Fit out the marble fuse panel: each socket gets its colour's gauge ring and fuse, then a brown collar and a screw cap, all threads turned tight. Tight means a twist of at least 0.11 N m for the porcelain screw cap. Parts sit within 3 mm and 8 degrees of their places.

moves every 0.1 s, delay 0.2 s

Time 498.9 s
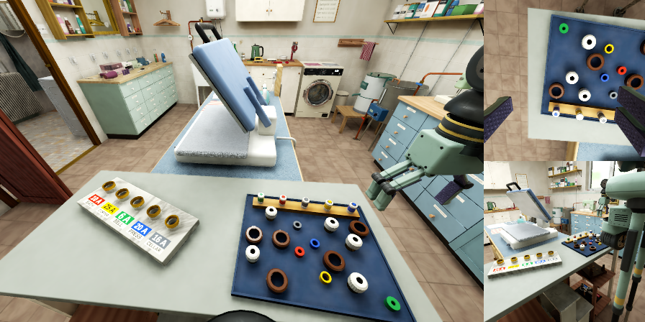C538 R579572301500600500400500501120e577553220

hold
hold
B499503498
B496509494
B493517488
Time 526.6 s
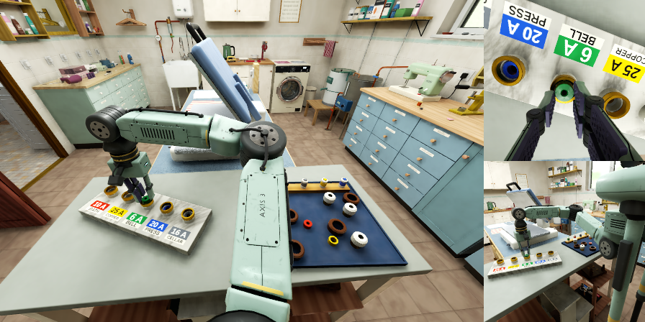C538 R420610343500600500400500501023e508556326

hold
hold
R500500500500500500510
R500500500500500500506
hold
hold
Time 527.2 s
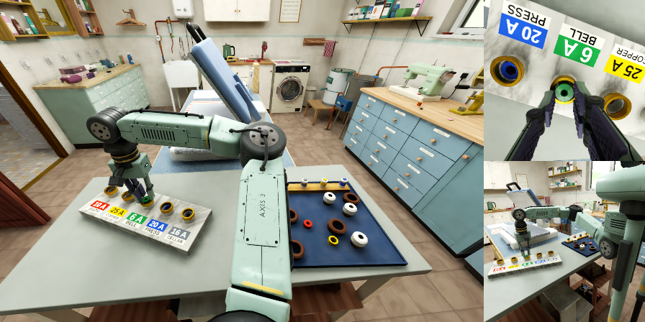C538 R420610343500600500400500501029e508557326

hold
hold
R500489500
R503478499500500500509e502487495
R519474496e517484492
R537478493500501500500e534488489
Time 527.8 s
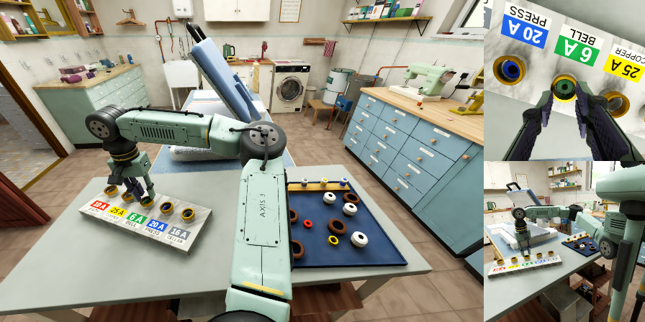C538 R421604343500600500400500501033e508554325

R549486491500502500500e546494487
R553495489499503500500e550498484
R553499489
R554500489499502499500
R555500488500503499500
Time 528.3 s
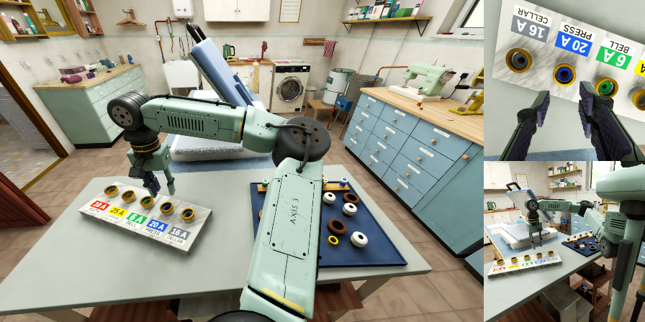C538 R446600337499600500400499504038e531551317

R555501488e549505471
R555501489499502500500e547506468
R555500489499503500500
R553500489
R553501489499502499500
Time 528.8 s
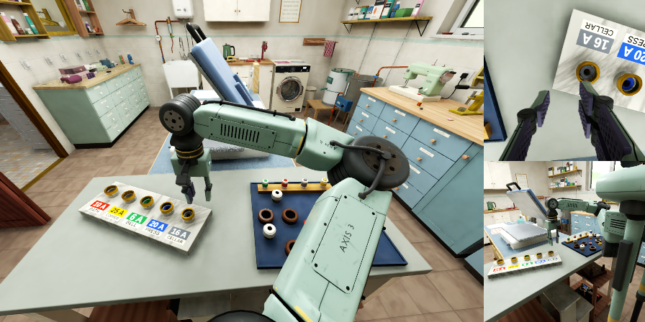C538 R472600331499600500400499509039e556555301

R554501489499503499500e536510458
R554500489e533497448
R555500488500502499500e530497445
R555500488500503499500e525497444
R554500489e519496445
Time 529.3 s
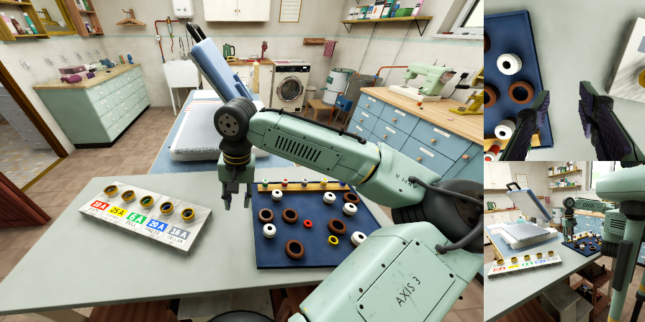C538 R500600325500600500401500513038e574558276

R554500489499502500500e516500447
R553500489499503500500e511498448
R553500490500503499500e508500451
R553500490500502499500e505503456
R555501489500502499500e501497454
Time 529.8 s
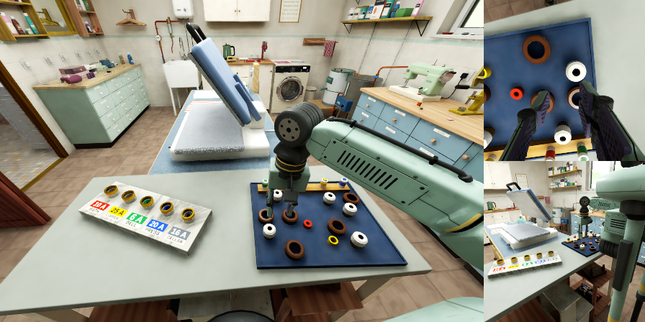C538 R531600318500600500402500518038e582558248

R555503488500503499500e499499458
R553506489500503499500e500506465
R545513491e500509473
R537518493500502499500e496498477
R523519495500502499500e497498483
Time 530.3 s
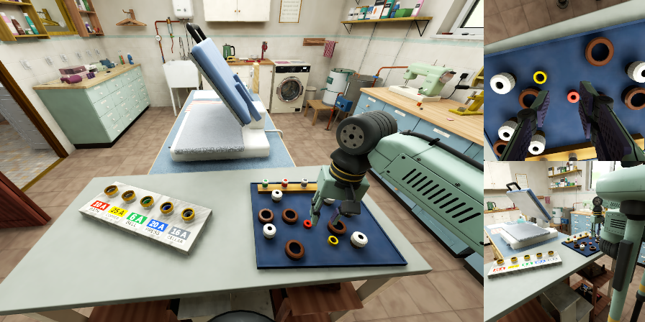C538 R555603312499600500402499522039e581561228

R512517497e499502492
R503511500
hold
R500500500
hold
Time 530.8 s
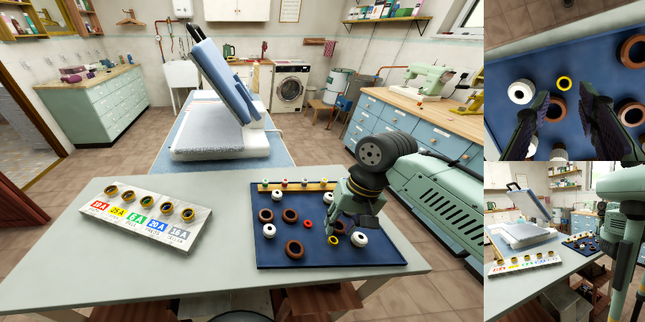C538 R562610311500600500403500523039e581561223

R500501500
R500506500
R500512500
R500517500
R500518500
R499515500
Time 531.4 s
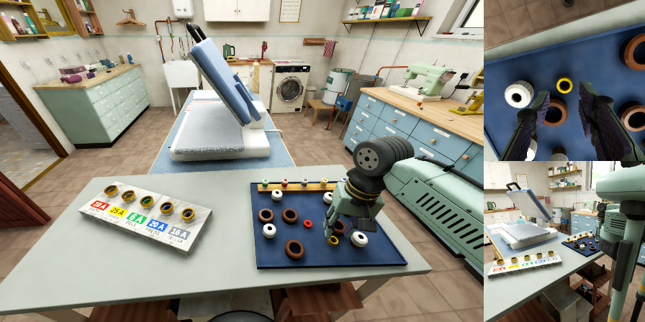C538 R562614311500600500403500523038e581564223

R500511500500500500479
R500507500e500501500
R500505500e500500498
Re500500499
hold
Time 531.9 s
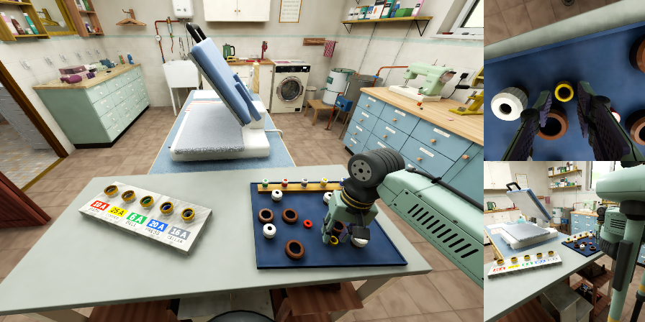C538 R562619311500600500403500523024e582566223

hold
hold
hold
R498489501
R494477501
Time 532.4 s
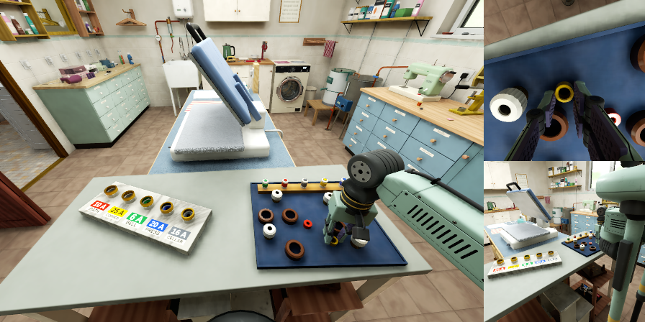C538 R562619311500600500403500523023e582566223

R481469504e497481510
R466469508e496476519
R454477511e497478526
R448486512e496480531
R446493512e496482534
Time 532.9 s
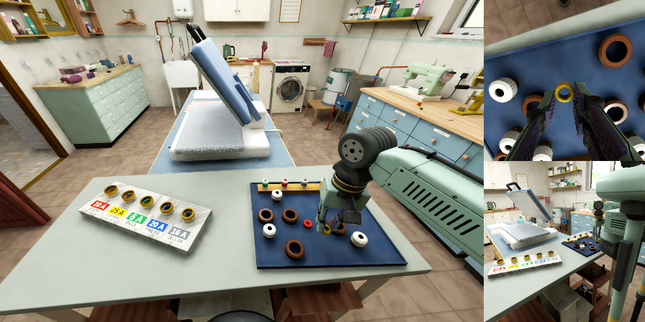C538 R546605315501600500403501523023e581557230

R445497512e495486538
R445499512e498500546
R444500512e495501550
R446500512e492502552
R444500512e487503556
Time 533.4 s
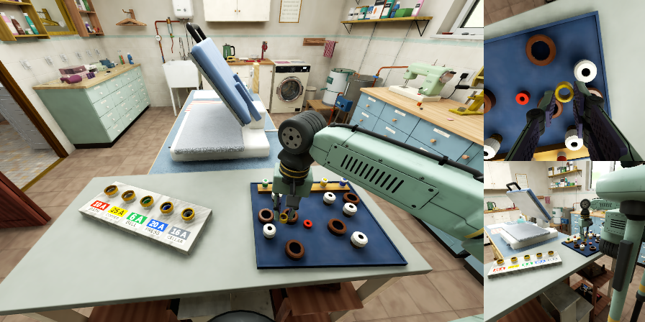C538 R518604322501600500403501523023e578551252

R445500512e483501554
R444501513e478505558
R446500512e474502554
R445500513e469498550
R444500512e465504551
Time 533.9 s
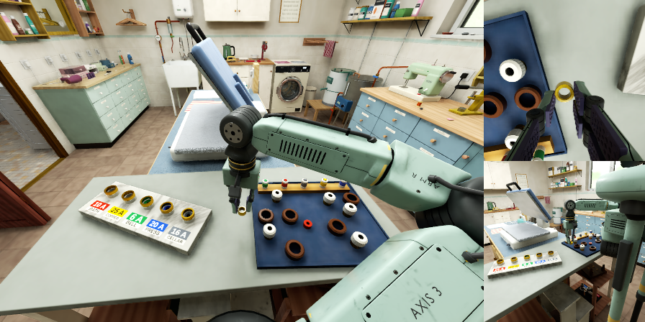C538 R492604328501600500403501523023e569552282

R445500512e462506548
R445500512e459499542
R446500512e456492535
R446500512e455502535
R445500513e452511535
